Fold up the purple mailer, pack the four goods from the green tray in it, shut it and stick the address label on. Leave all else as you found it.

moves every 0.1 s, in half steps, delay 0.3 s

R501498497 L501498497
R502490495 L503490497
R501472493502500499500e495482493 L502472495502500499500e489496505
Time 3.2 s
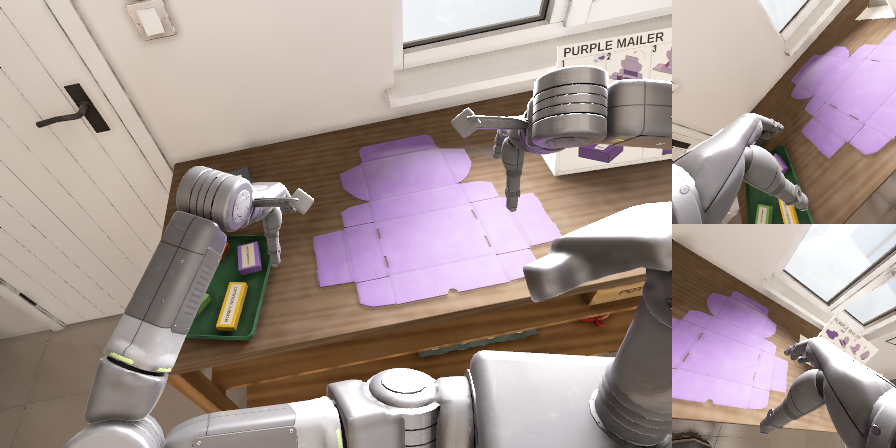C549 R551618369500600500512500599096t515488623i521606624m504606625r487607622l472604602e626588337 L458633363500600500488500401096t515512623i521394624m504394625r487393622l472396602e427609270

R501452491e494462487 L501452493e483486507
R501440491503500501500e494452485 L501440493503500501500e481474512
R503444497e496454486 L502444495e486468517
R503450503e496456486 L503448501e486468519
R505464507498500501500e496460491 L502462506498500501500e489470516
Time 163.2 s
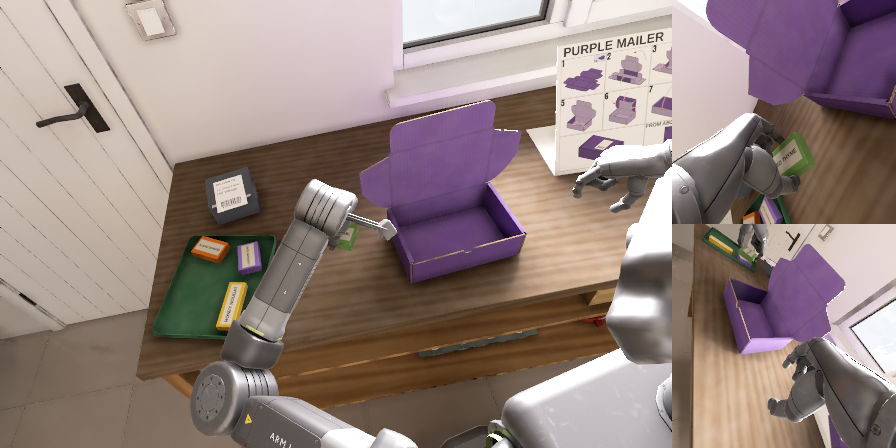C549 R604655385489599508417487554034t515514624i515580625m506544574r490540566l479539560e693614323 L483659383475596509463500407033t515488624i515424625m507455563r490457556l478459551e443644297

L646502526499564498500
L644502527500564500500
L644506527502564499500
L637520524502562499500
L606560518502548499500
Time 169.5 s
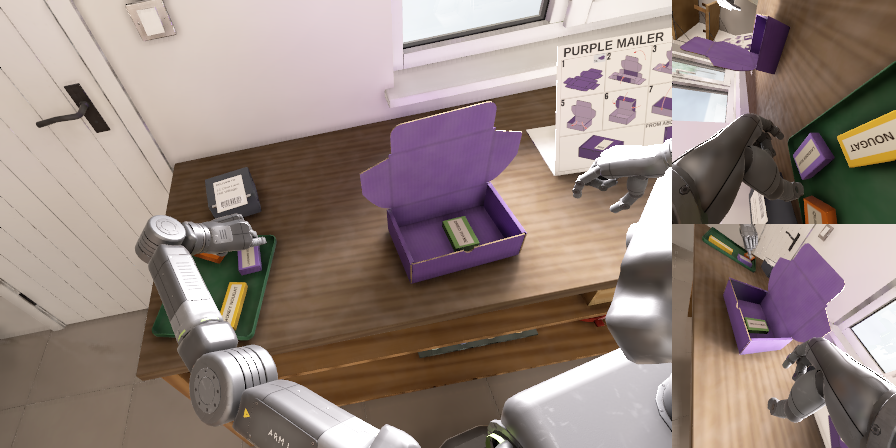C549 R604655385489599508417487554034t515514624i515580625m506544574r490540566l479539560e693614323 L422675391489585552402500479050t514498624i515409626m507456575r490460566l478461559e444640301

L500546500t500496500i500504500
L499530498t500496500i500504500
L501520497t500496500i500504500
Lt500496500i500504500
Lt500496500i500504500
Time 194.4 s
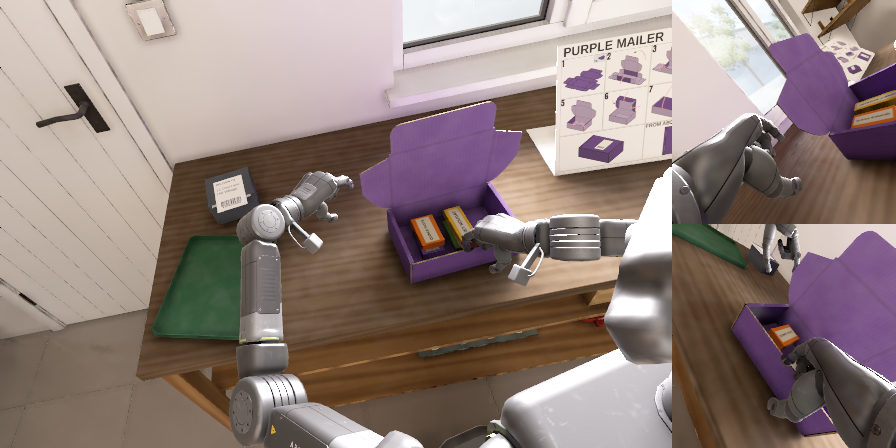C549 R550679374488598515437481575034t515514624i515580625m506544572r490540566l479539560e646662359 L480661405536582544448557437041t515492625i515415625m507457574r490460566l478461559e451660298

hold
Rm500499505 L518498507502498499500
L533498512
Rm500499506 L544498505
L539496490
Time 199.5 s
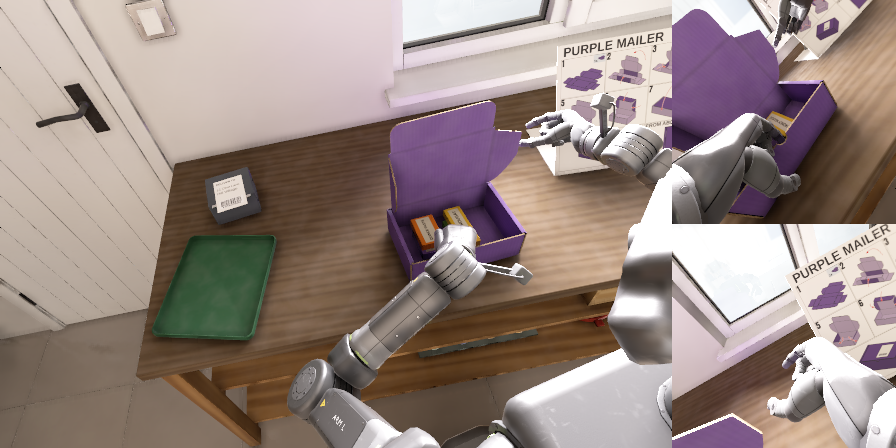C549 R588654439423547543549501587034t515514624i515580625m506544575r490540566l479539560e666660345 L540679372505598519474519405034t515487624i515420625m506456570r490460566l479461560e470673305

Lm500500508
Lm500500508
Lm500500507
R496498502 Lm500500508
hold
Lm499499509
R497500499 Lm499499509
hold
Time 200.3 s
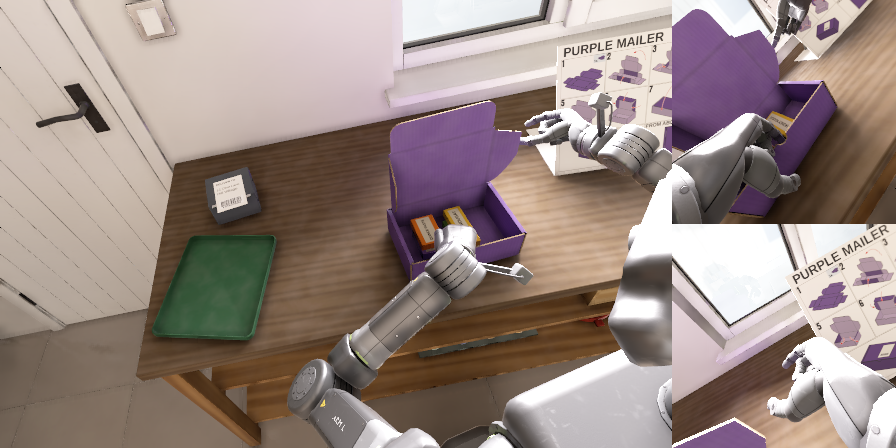C549 R588654439423547543549500587034t515514624i515580625m506544575r490540566l479539560e665662346 L540679372505598518474519405033t515487624i515420625m506457572r490460566l479461560e470673306

R496500500
R481500502502500499500
R465502500
R463502490 Lm500498509
R471498478
R489496455
R505498435e532498469
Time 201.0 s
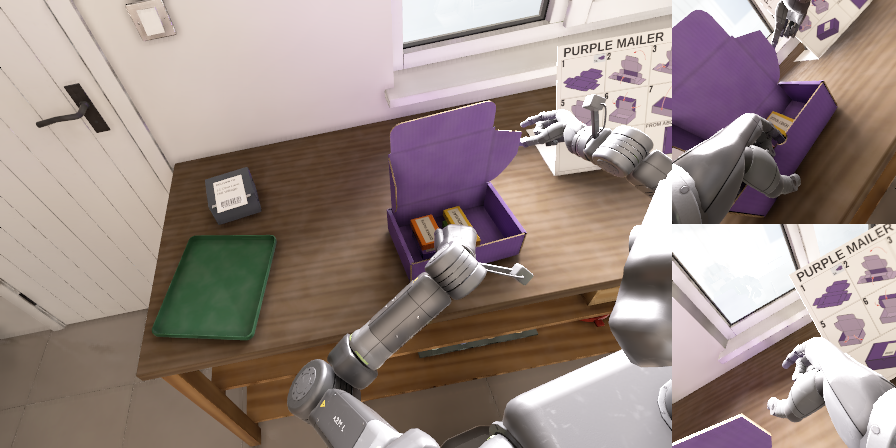C549 R584654439423547544549500587034t515514624i515580625m506544575r490540566l479539560e662663347 L540679372505598519474519405033t515487624i515420625m506458573r490460566l479461560e470673305

R510500426502500504500e541500458
R502502429503498507500e534504457
R484498437506488513500e527506462
R466490447507474517500t500497500
R444478465508460518500 Lm500498507
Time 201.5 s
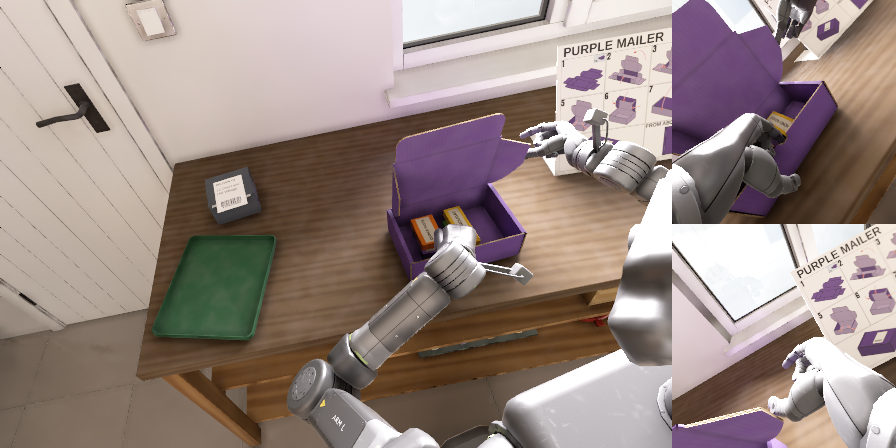C549 R583654428423546544549499587032t515516624i515580625m506544575r490540566l479539560e665665342 L540679372505598519474519405033t515487624i515420625m506457574r490460566l479461560e470673305

R433470481507454517500t501496500
R451476493505466511500t501495501
R478488499t502494501
hold
Rt503495500 Lm499499507
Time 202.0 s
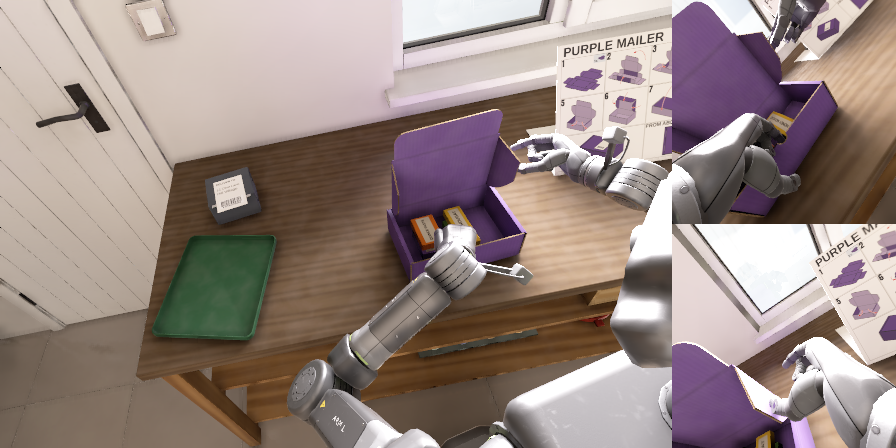C549 R573651416410533527528500596030t514517624i515580625m506544575r490540566l479539560e670664338 L540679372505598519474519405033t515487624i515420625m507457574r490460566l479461560e470673305

hold
R489496500499492503500t501504500i500495500
R475490502499478507500
R466486506499466509500t500505500i500495500
R465484511500462511500t501504500i500495500 Lm499499506
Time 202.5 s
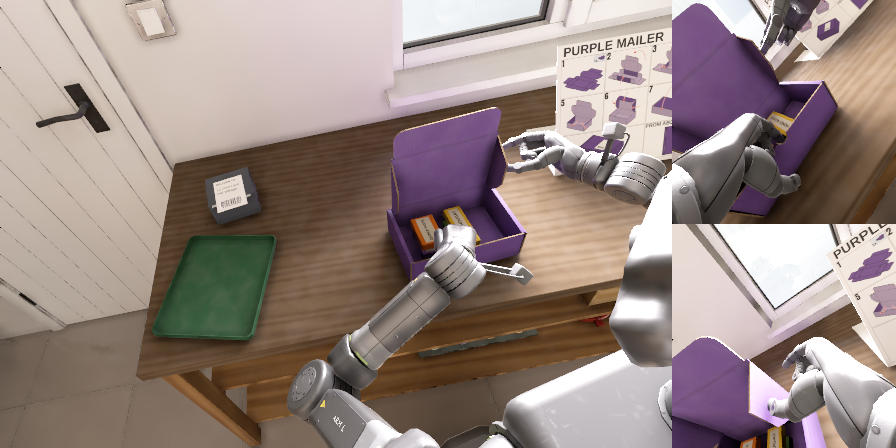C549 R570649415407531520521499598035t515512624i515580625m506544575r490540566l479539560e670662339 L540679372505598519474519405033t515487624i515420625m506457574r490460566l479461560e470673305

R472486512500464511500t501504500i500495500
R479492516498468512500e491468530
R481496517498470510500t502504500i500501500e475504524 Lm500499506
R480498515498470510500t502505500
R482498510499474509500t501505500
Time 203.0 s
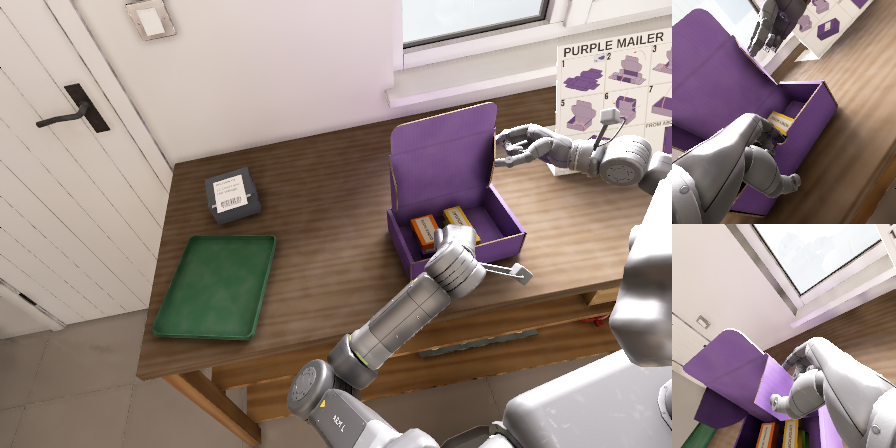C549 R563646416403523493493500600024t514520624i515574625m506544574r490540566l479539560e672652346 L540679372505598519474519405033t515487624i515420625m505457574r490460566l479461560e470673305

R487500506499480507500t501504500
R490500502500486504500t501501500
R494500502500490504500t501507499i500492499m500500499r500500499l500501499 Lm500499507
R494502502499490503500m500500498r500500498l500501498
R497502503499490503500m500500497 Lm501499507
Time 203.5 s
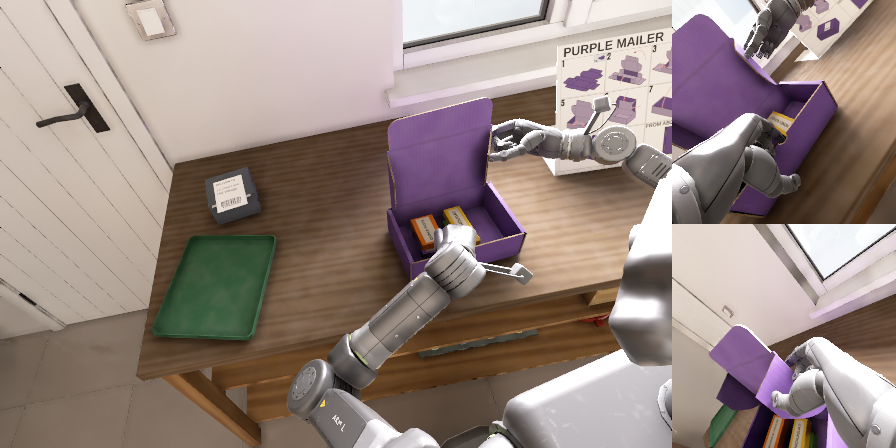C549 R560645418405516472472500596021t514524624i515575625m506544575r490540566l479539560e663657350 L540679372505598519474519405033t515487624i515420625m506457573r490460566l479461560e470673305

R496502502502492504500t501507498i500494499r500500498
R499500498506494504500i501494499
R499500494510496502500l501500499
R501502487512496503500
R501502482512496503500m500500499
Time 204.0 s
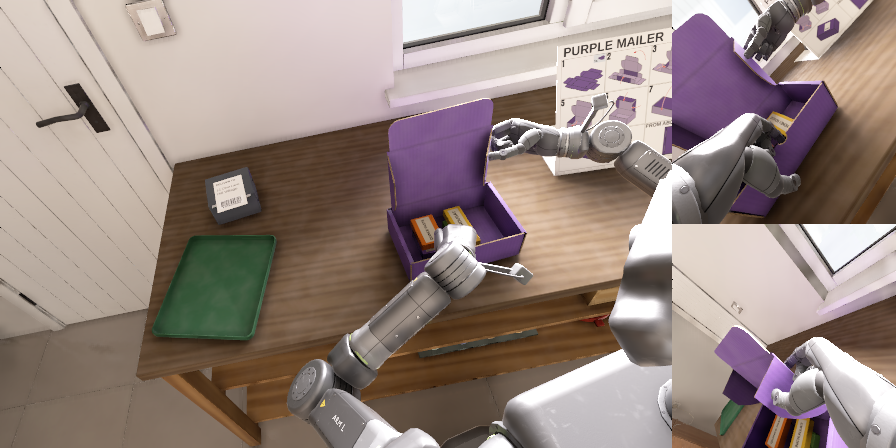C549 R560646418407513465465499594015t515527624i515571625m506544572r490540564l478540558e659660352 L540679372505598519474519405033t515487624i515420625m507457574r490460566l479461560e470673305

R503504481512496503500t500504500
R502504484512496503500 Lm499500507
R500506485510496502500
R500504489507498501500t500504499i500494499
R498504494 Lm499500506
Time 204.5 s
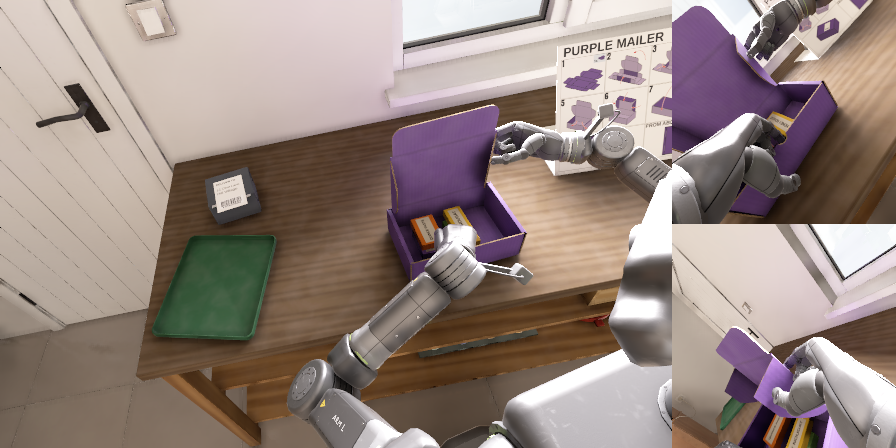C549 R561646415408514463462488592013t515529623i516570625m506544571r490540563l479540557e658664349 L540679372505598519474519405033t515487624i515420625m507457574r490460566l479461560e470673305

hold
Rt499504499
hold
hold
Lm500499506
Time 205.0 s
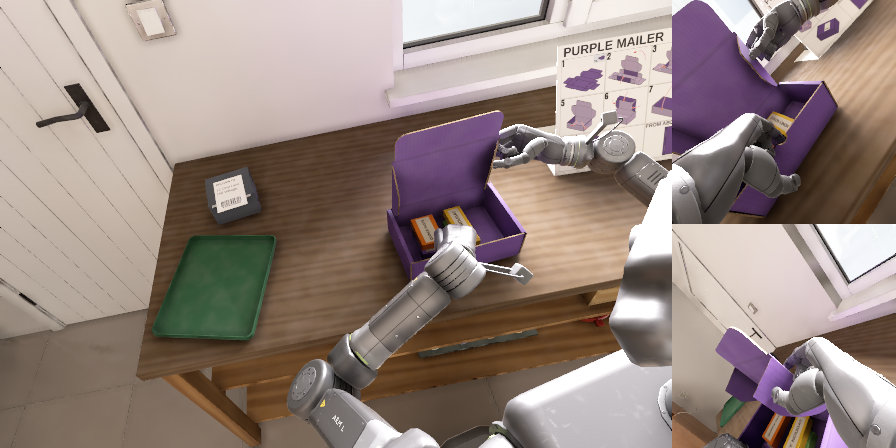C549 R561647413408515463461484591012t515529624i516569625m506544570r490540563l479540557e658666348 L540679372505598519474519405033t515487624i515420625m506457574r490460566l479461560e470673305

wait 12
Lm500498506
hold
hold
Lm499499507
hold
hold
hold
hold
hold
Rt499512501i504493501
Rt499513501
hold
Rt500508499i501493499
Rt500505499i500493499 Lm500500508
Rt501504499
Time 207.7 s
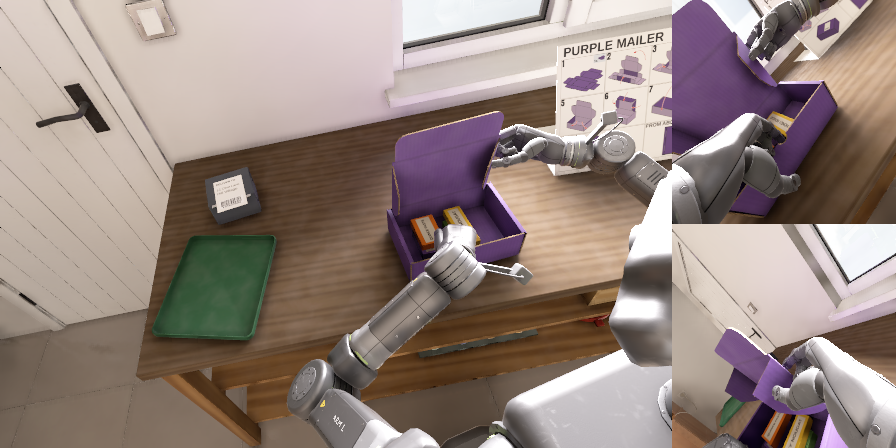C549 R561647413408515463461484591007t515533626i519568626m506544570r490540563l479540557e658666348 L540679372505598519474519405033t515487624i515420625m506457573r490460566l479461560e470673305

hold
hold
Lm500499507
hold
hold
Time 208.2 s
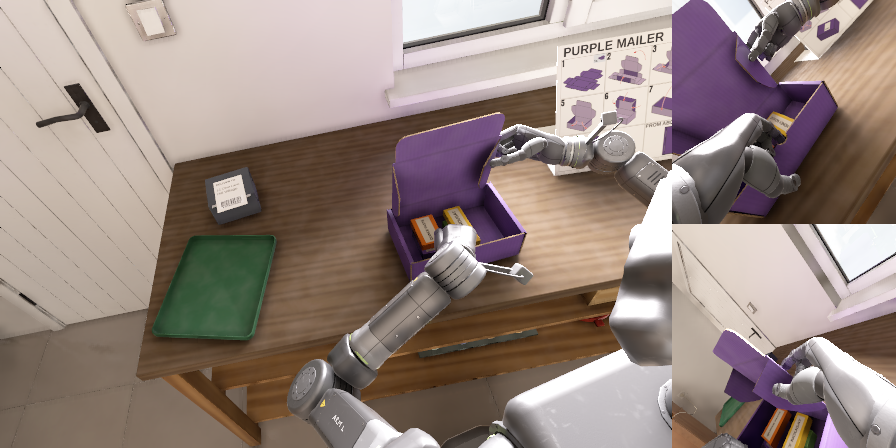C549 R561647413408515463461484591005t515535626i519566627m506544570r490540563l479540557e658666348 L540679372505598519474519405033t515487624i515420625m506457574r490460566l479461560e470673305

Rt501520493i498482494m500500503r500500502l500500502
Rt503534485i501469487m501500500r500501499l500500499
Rt506543476i505460478m501500497r500500497l500500498
Rt506535480m500500497r500500497
Rt505533481i506466481m500500497r500500497l501501498
Rm500500497r500500497l501501498
Rl500501498
Rm500500497r499501497l500500498 Lm500498506
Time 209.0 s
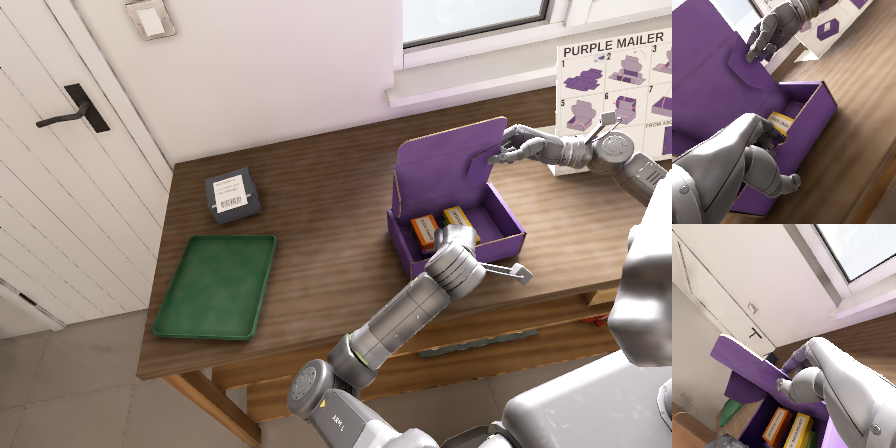C549 R561647413408515463461484591000t514545623i516559624m507544569r490540561l479540556e658666348 L540679372505598519474519405033t515487624i515420625m506457574r490460566l479461560e470673305

hold
Rm500500497l500501498
hold
Rm500501498r500501499 L499518498
L501496497
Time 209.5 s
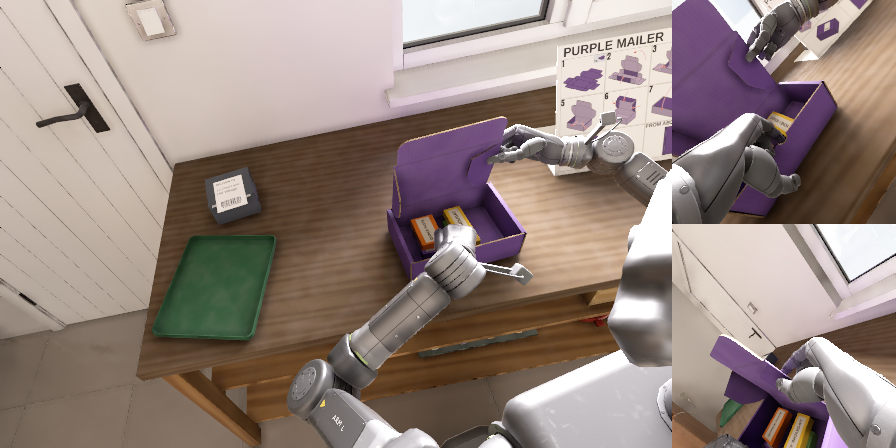C549 R561647413408515463461484591000t514545623i516559624m507544565r490541558l479541553e658666348 L540679372505598519474519405033t515487624i515420625m507457573r490460566l479461560e470673305

L498468496m499499507
Rt504533481r500501499 L488434498502502499500
L471412497508504499500m500500498
L436426493517510499500m500501495
L405450491526514500500m500501495
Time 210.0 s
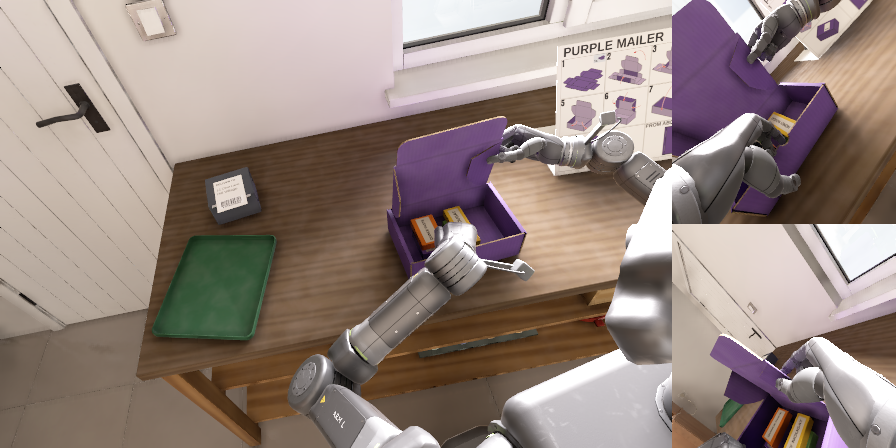C549 R561647413408515463461484591000t515544624i516559624m507545563r490542557l478542551e658666348 L540676372505598517474518405034t515487624i515420625m506456580r490460566l479461560e471672307

L384468493530516500500
L380470495532516499500
L384470498532518499500
L394470507532518499500
L429472542532518499500
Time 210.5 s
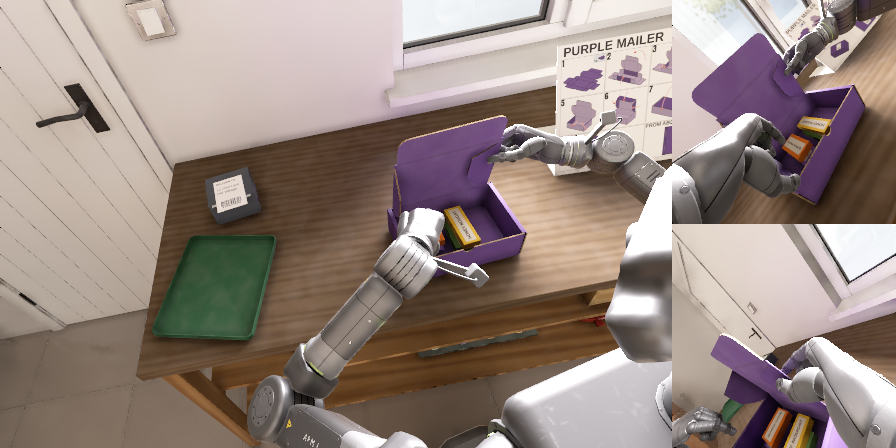C549 R561647413408515463461484591000t514544623i516559624m507545563r490543556l478542551e658666348 L520661372507594534465535413033t515487624i515420625m506457575r490460566l479461560e456666298

L471476574530518500500
L517486569523512503500
R501502497502498499500 L542494541516506506500
R505504487509496501500t503533481 L539502509509504507500
R510508474513494501500 L518508492
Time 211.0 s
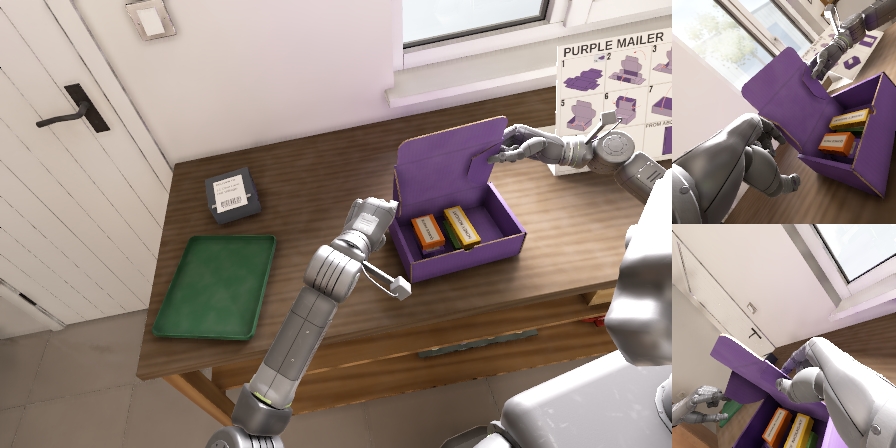C549 R561647413408515463461484591000t514544623i516559624m507545563r490543556l478542551e658666348 L503655382514582556453555431033t515487624i515420625m506457575r490460566l479461560e443661280

R511514465520494502500 L502512480503504507500
R510518463525492502500e502524475 L500516474502508510500
R509524461529490503500e497528473 L500520474500510511500
R509526466529492503500e495528474 L499518478498510512500
R510530467529492503500 L497492488495516518500
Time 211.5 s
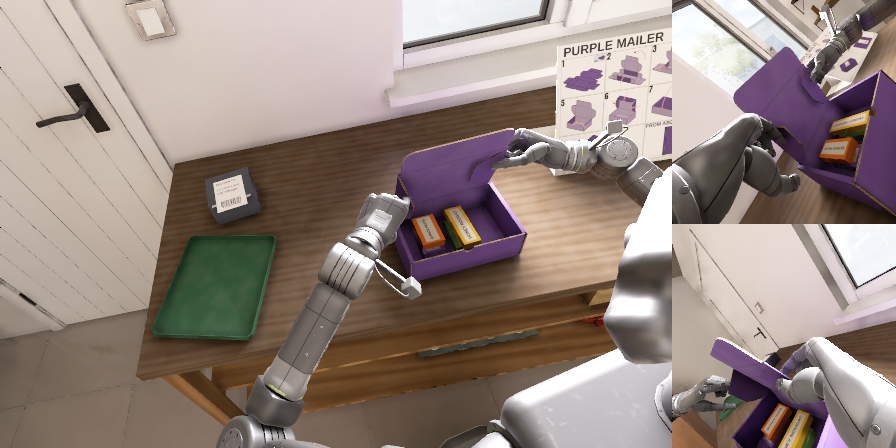C549 R562648409409518462458474587000t514544623i517559624m507545563r490543556l478542551e658669345 L508656383512579560448557436033t515487624i515421625m506457575r490460566l479461560e447664283

R509532470529492501500 L494462496490526526500
R508534473529494501500 L498440501485534537500
R508538473528494499500 L515434494485540541500
R504544474528494499500 L551438478487544545500i499494500
R500546474529494496500 L588454462489544546500i499490500
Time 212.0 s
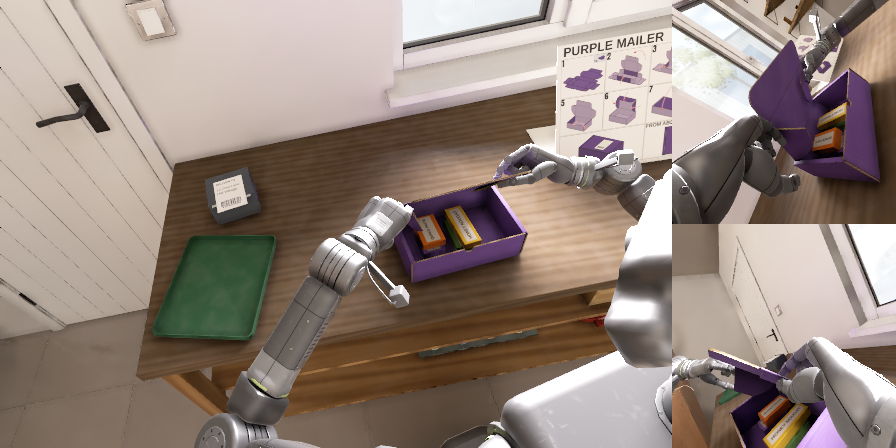C549 R565654401411525461454453575000t513544623i517558624m507545563r490543556l478542551e657675339 L507655379508583555430544443032t515487624i515423625m506457575r490460566l479461560e442657283

R502538480530498498500 L611482459491536541500i500498500
R503538481530498498500 L619504462496526530500
R500540485530498498500 L620524470497516519500i500502500
R499540487529498496500 L618536475497508512500
R499532492523500497500 L616546481497504508500
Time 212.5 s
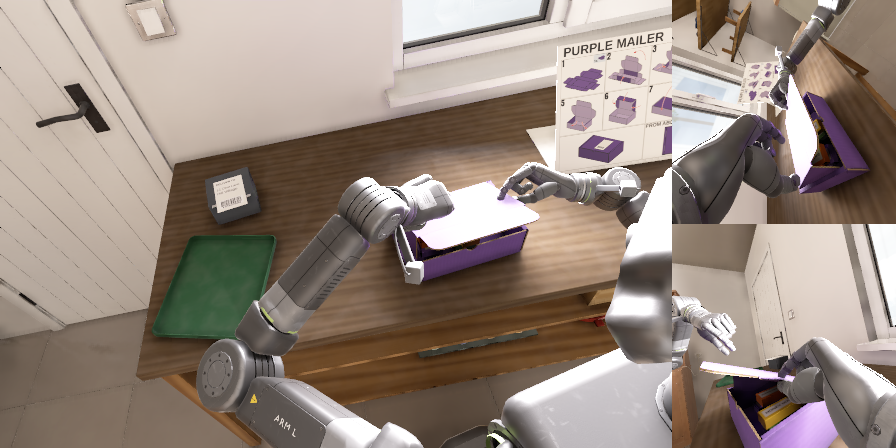C549 R566663396412534466453437561000t511544623i517558624m507545563r490543556l478542551e655681333 L524645372494588547406510469034t515487624i515419625m506457575r490460566l479461560e445640304

R499522494514500496500 L610548483
R498512496507500497500 L593550488501502502500
L567544493
L534528498
Rt509534481 L513510499499500498500
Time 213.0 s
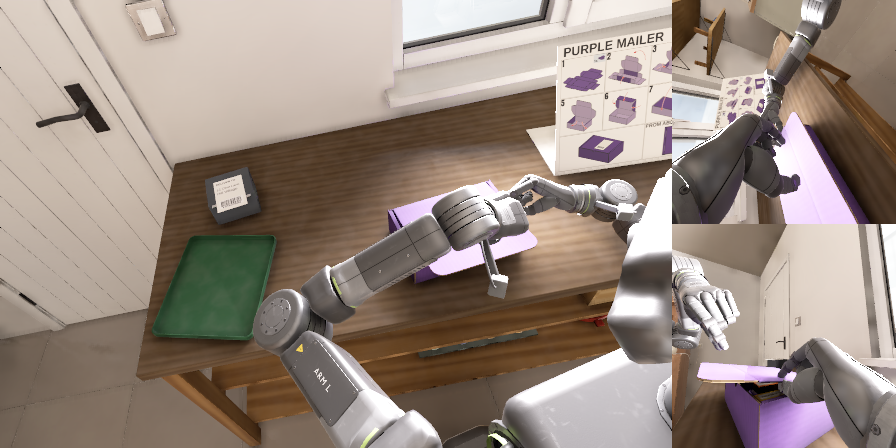C549 R567670394412538473453426548000t510544623i517558624m507545563r490543556l478542551e651685329 L552655368488588545403500474033t515487624i515420625m506457575r490460566l479461560e463641322

hold
hold
L497498499
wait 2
L495500498
hold
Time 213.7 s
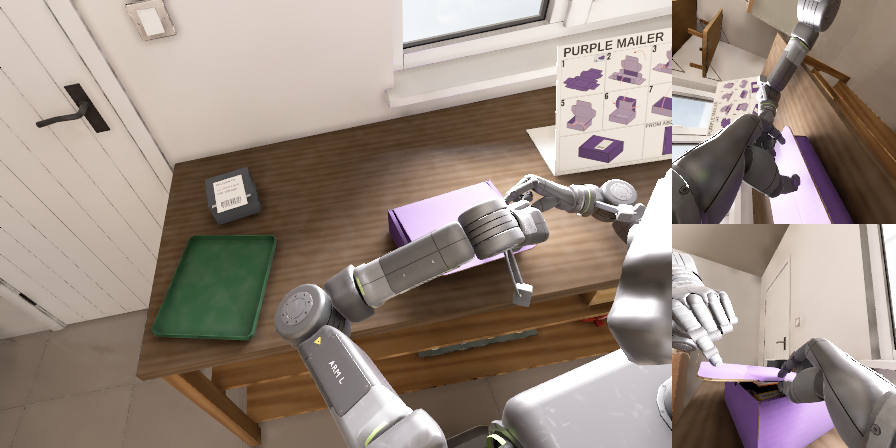C549 R567670394412539474453426548000t510544623i517558624m507545563r490543556l478542551e651685329 L559660367488588545403500474033t515487624i515420625m506457575r490460566l479461560e470645325

Rt510534481
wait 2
L500510496503500501500
L503522492505500502500
L503538492513500505500
L502546495522500506500t501499500
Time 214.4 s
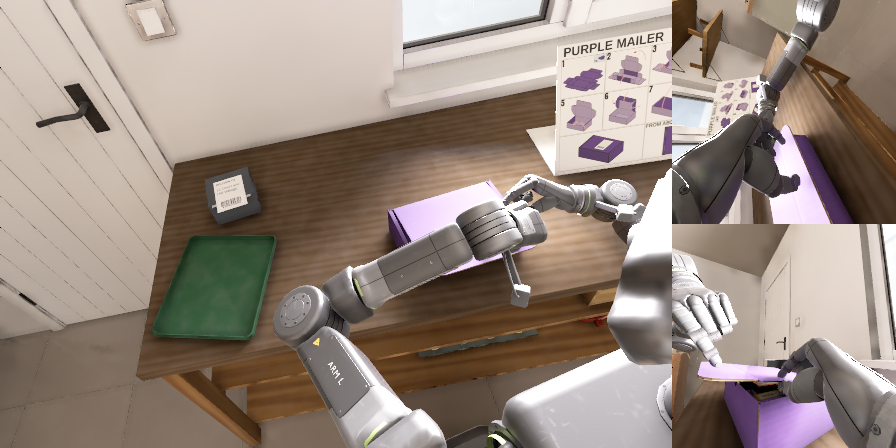C549 R567670394412538474453426548000t510544623i517558624m507545563r490543556l478542551e651685329 L558661367488588545403500474033t515487624i515420625m506457575r490460566l479461560e470645325

Rt511534480 L498552501527500506500
L495554509527500508500
L495552518527500508500
R497508497 L492544523527500508500t503498500i501499500e493528479
R497498499489498496500 L491522525522500506500t503497500
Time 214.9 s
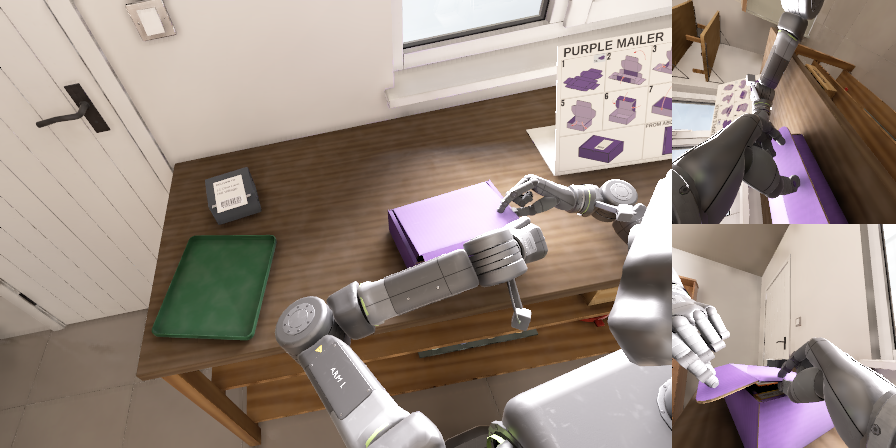C549 R567670394412539474453426548000t510544623i517558625m507545563r490543556l478542551e651685329 L559669367485581557403500474034t513488624i514421625m506457575r490460566l479461560e469651322

R496484502481498497500 L491494525517500504500
R495470504475498498500 L491466525512500502500
R494460507473498498500t513535480 L492448527510500502500
R496460506472498497500e523472523 L490444528507500501500
R496466506475500498500 L489450531507500501500t497497500
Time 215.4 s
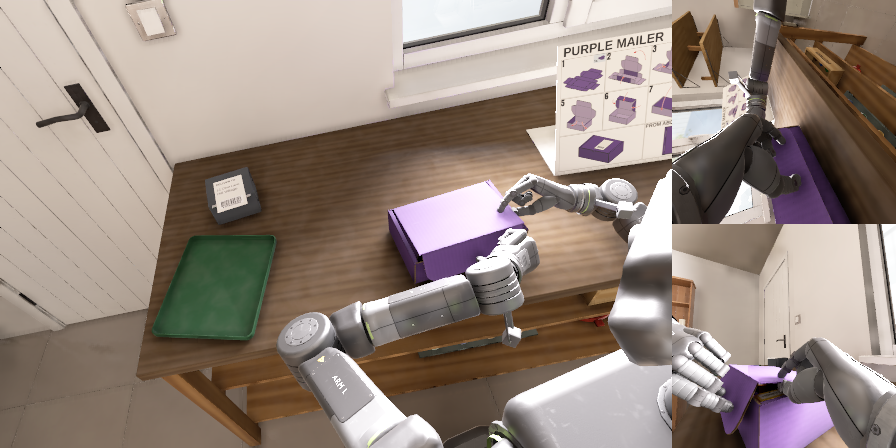C549 R566669394412538471452429552000t510543623i517558624m507545563r490543556l478542551e652685330 L558675372481567571403500474034t517487624i515420625m506457575r490460566l479461560e468656318

R495474504481500497500 L489464531507500501500t496497500i499501501
R496484500490500498500 L492480527
R496494495499498498500 L495494518504500500500t496498500
R498504490506498499500 L494508507i499500500
R498512486511498500500 L496516500t497499500
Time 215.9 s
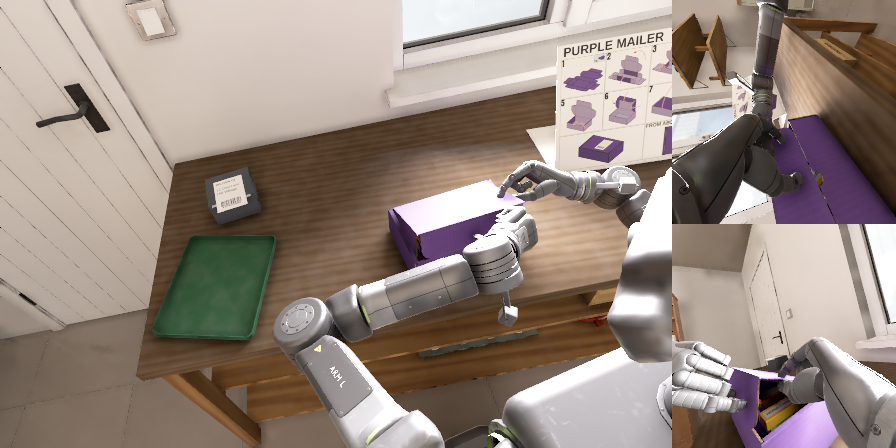C549 R566661397412531465453441565000t511544623i517558624m507545563r490543556l478542551e655680334 L556664378480563575403500475033t518486625i516420625m506457575r490460566l479461560e468649322

R499518483514498498500 L497518497t497499499i499499499
R498518486516498497500 L498512494t497500499
R498520486514498498500 L499506492
R499520487514498496500 L500504489t497501500i499499500
R497520488512498497500t513534480 L498502490
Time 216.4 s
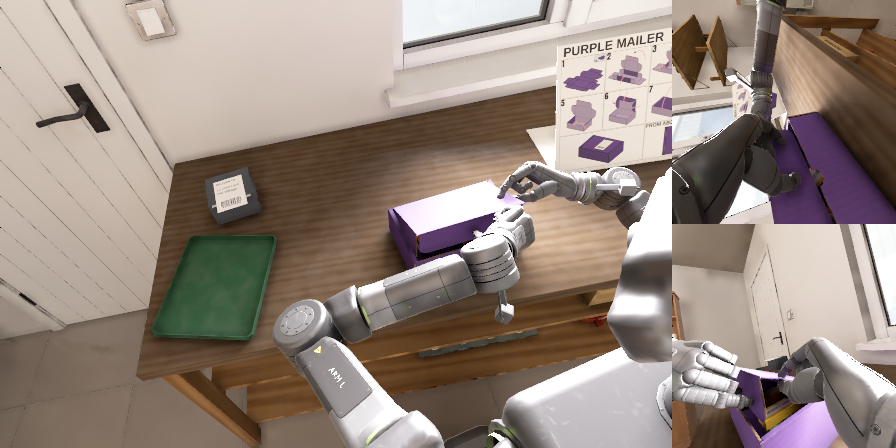C549 R566662396412533466453438562000t511544623i517558624m507545563r490543556l478542551e654681333 L556666379480562576403500475031t516485625i515421626m506457575r490460566l479461560e468651321

R498516490512498497500 L494490492495500498500i499499500
R498516490507498497500 L488480492488502497500t497501500
R497510493 L479466492479504496500t497501500
L473460494471506493500
R496502495500498496500 L467454503466504493500t499502500i501500500
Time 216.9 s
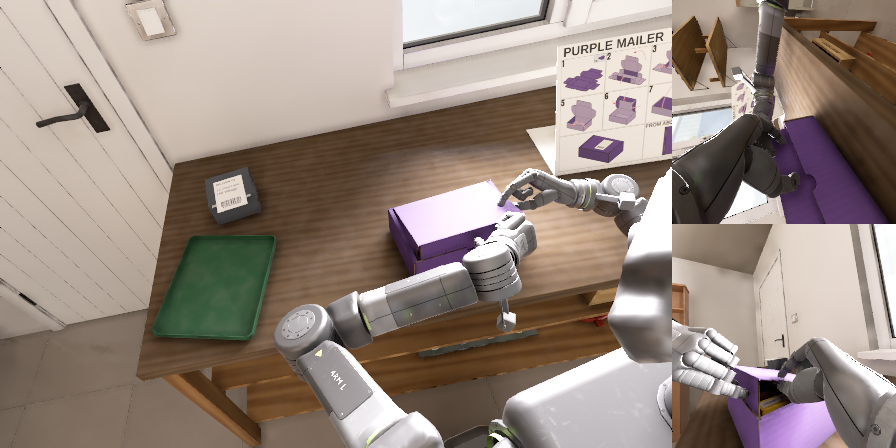C549 R566666395412536470453431555000t511544623i517558624m507545563r490543556l478542551e653684330 L556667377481563576403500475032t515485624i515420625m506457575r490460566l479461560e468652320

L464458511464502492500t501501500
L464468522468500492500t502500500
L469480529473500494500t502500500
L479494527
L490502522495500498500t501500500
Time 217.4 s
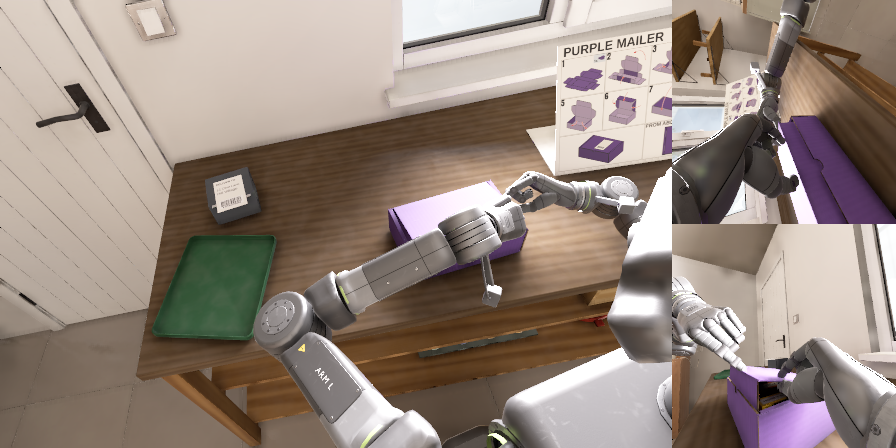C549 R566667395412537470453430553000t511543623i517558624m507545563r490543556l478542551e652684330 L550659376487580559402500478033t513486624i515420625m506457575r490460566l479461560e462641321

Rt514535480 L496506511
hold
hold
hold
hold
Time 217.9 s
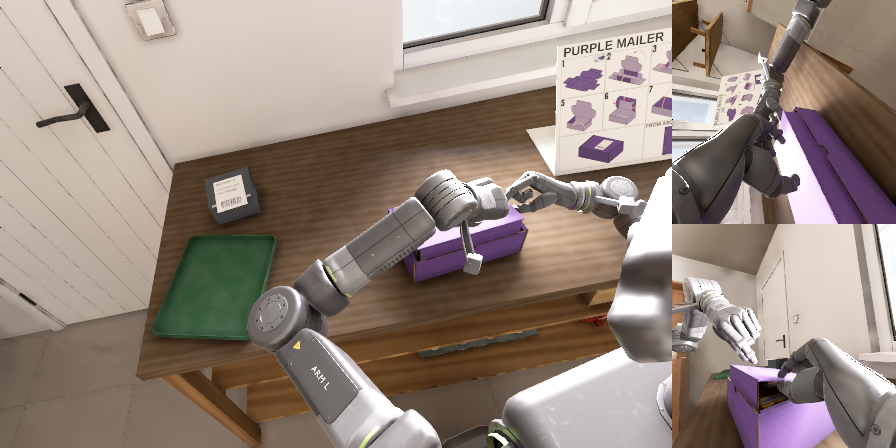C549 R566667395412537470453430553000t511543624i517558624m507545563r490543556l478542551e652684330 L546658382489587549402500478033t515486624i515420625m506457575r490460566l479461560e462639321

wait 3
R494498496495498493500t508519492i502482492
R493494494491498493500t499500500i500499500 L499500498
R494492496t500499500i500501500 L499502498
Rt501499500i500502500
R499492498t502499499i500503500 L499500498
R501492497t502500499i500504500 L499500498
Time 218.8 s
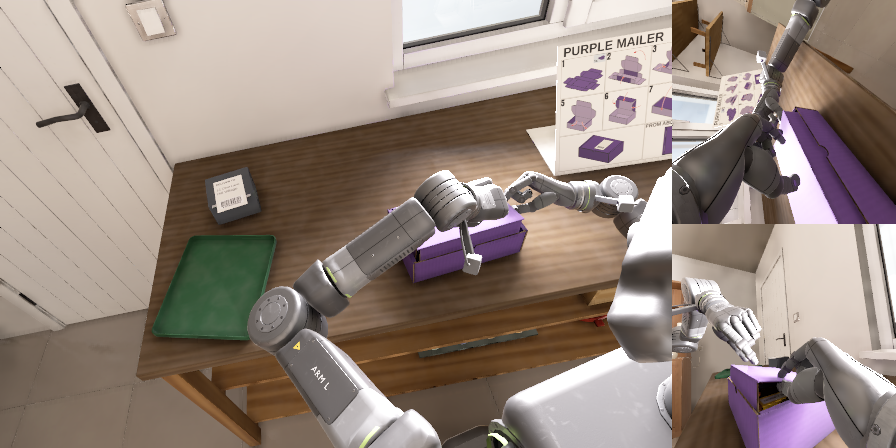C549 R566667394413537469452432555000t511542624i517558624m507545563r490543556l478542551e653683331 L546659382489586549402500478033t515486624i515420625m506457575r490460566l479461560e462639321

R502490499t504489499i499511500m500499504r500500503l500499501 L499502498
R507488501t506481499i498518500m500498507r500499504l501498505 L499502498
R528482510t507480499i498517500m500498508r500498507l500499504 L499502498
R551474517498502494500t505484499i498507501m500500506l500499503 L498502496
R561470521487508480500t501497501i499498501m500501505r500500503l500500502e565444514 L498508494
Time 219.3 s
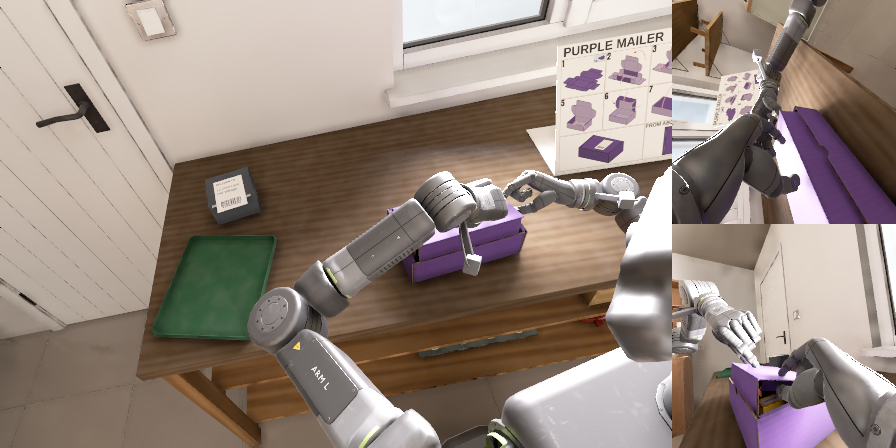C549 R566666394413538468450433556003t510536624i517564624m507544563r490543556l478541551e654683331 L546659382489586549402500478033t515486624i515420625m506457575r490460566l479461560e462639321

R560470522475514463500t499504501i500494500r500500502 L499516494498498501500i500501500
R547474519468518451500i500494500r500500502l500500502 L499526492
R535478515464518448500 L501530491e497512493
R528482514464520446500r500500502l500500502 L499534492
R525484513464520448500r500499501 L499532494
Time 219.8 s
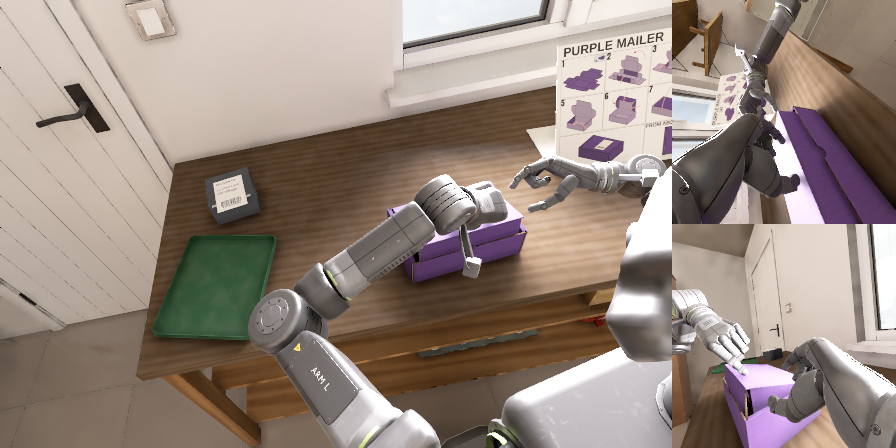C549 R577661399417546468445445563027t516518624i515575625m507543573r490541563l478540556e665672334 L546661382489587549402500478033t514486624i515420625m506457575r490460566l479461560e462640321

R522486510470518456500 L498530494
R517488510476514465500 L498522494
R511492504487508480500l501499501 L498512496i501501501
hold
Lt501500501
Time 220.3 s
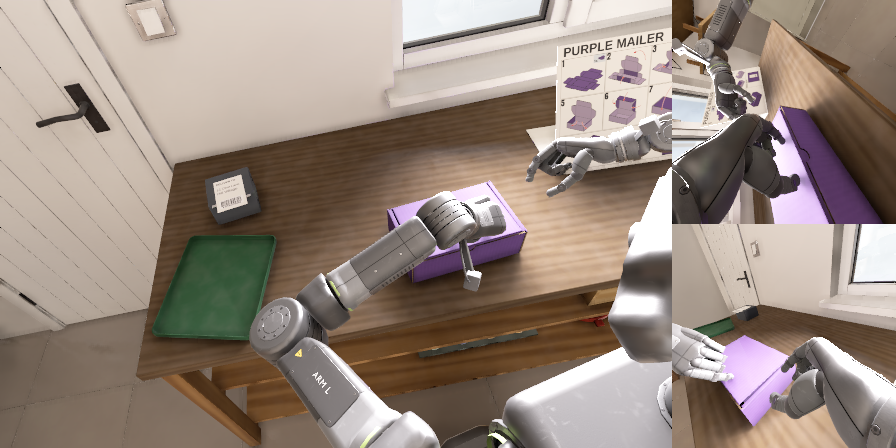C549 R586658402437568463443491582021t515522624i515572625m507544574r490540566l478540559e677648341 L546669381489587548403500477033t514486624i515420625m506457575r490460566l479461560e461644319

R497498499500500500500
hold
Li501500500
R497496497504496498500t500504500i500495500 L497486499t500495500i500507500
R493496499509490496500 L495456498
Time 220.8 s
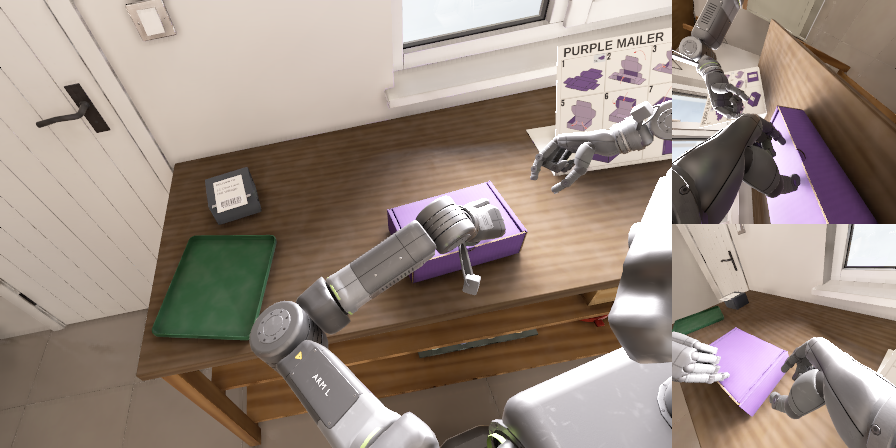C549 R587658403442571461446501584021t515522624i515572625m507544574r490540566l479539560e677645343 L546670380489587549403500477033t515486625i515421626m506457575r490460566l479461560e461645318

R487494501515484494500i500495500 L467436505503492492500
R485492500518478490500t499503500i500497500 L421440514505480482500t500495499i500503499
R482492499521474489500i500497499 L379464522508468473500t501487498i501514497m500500498r500500499l500500499
R478492501524472490500t501512497i502487496m500500498r500501498l500501498 L359482526508464468500t500498500i500501500m500499500r499500500l500499500
R479492502526470489500t500499500i500499500m499500501r500501500l500501500 L355492528509462466500t500495499i500506499m500500499r500500499l500500499
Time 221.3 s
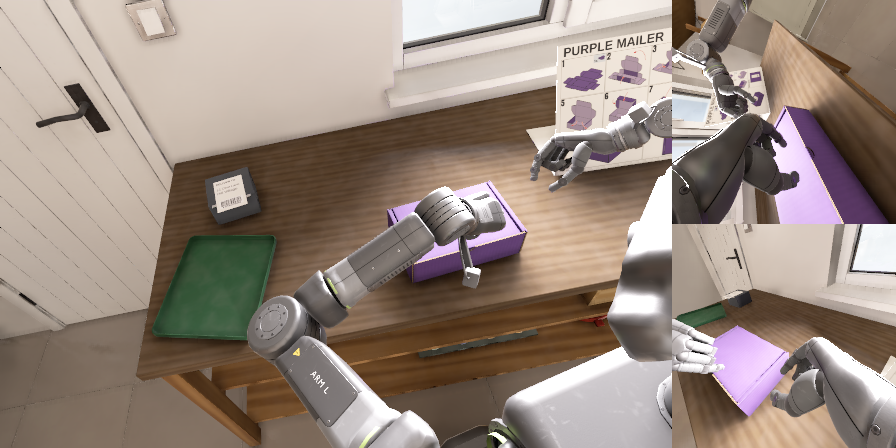C549 R586658404445575462441498581016t516525624i515567625m507544574r490540566l479539560e675646345 L545664381489587549403501476025t515482625i515427626m506457575r490460566l479461560e460642318

R479492502528468488500t501507498i501493498m499500499r500500499l500500499 L355496528508460468500t499504501i499494501m500500501r500500501l500500501
R481492502527468486500t500496502i499507502m500500501r500500501l500499501 L357496527508460468500t500502500
R480492500525468487500t500503500i500498500 L357496527508460468500e461506419
R481492502526470489500t499496502i499506502m500500501l500500501 L355498528510462467500e468502427
R478494501528468488500 L355498528510462467500t500501500
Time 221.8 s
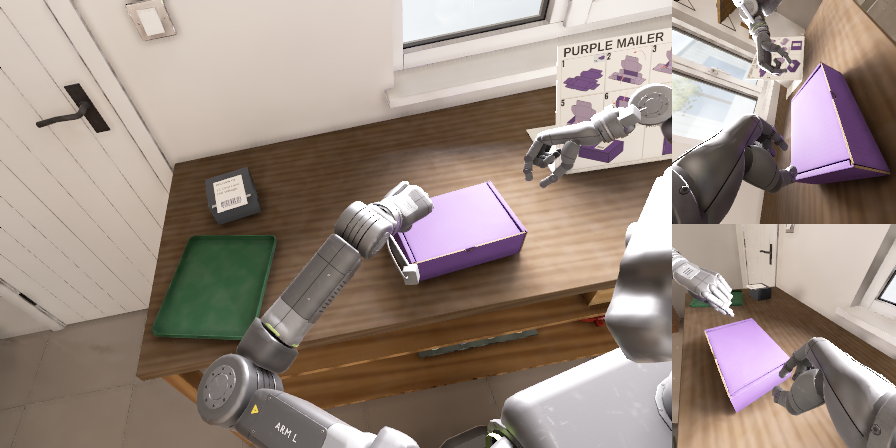C549 R582657405462586467423490563007t515530623i516561624m506544574r490540565l479540559e667648352 L512659387496585552418527449015t515475624i515433625m506457574r490460566l479461559e443646296

R480494500528468488500 L357496527510462467500
R480492500527468486500t500499500 L358496529508460468500
R481494502525468487500 L358498529508460468500
R483494501526468489500 L359502531508460468500
R482496499526468489500 L360512534509462470500
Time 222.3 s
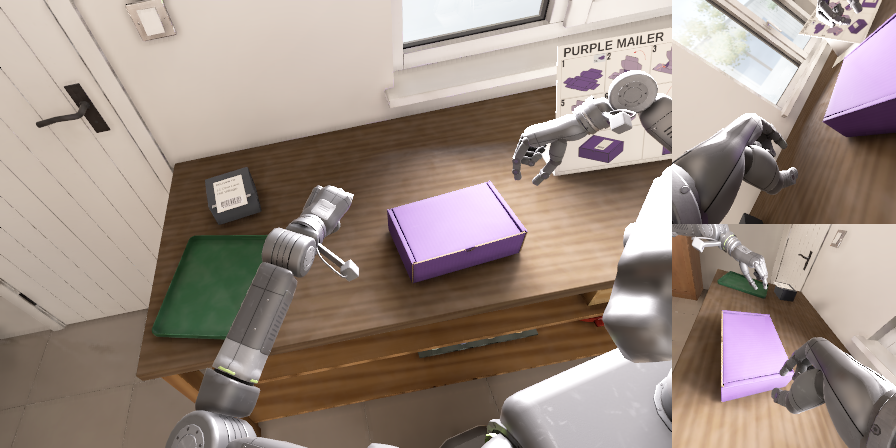C549 R578656406479596480408488536011t515528625i515565625m506544574r490540566l478539560e660647359 L477659395502582558450551430020t515478624i515429625m506457574r490460567l478461560e436647279

R482494499528470488500 L366524538509464470500
R482494499526470489500 L370534541508464473500
R485494500524474490500 L369540545508464473500
R487496501520476491500 L383538542507468475500
R491496499517480493500 L404530535507474480500
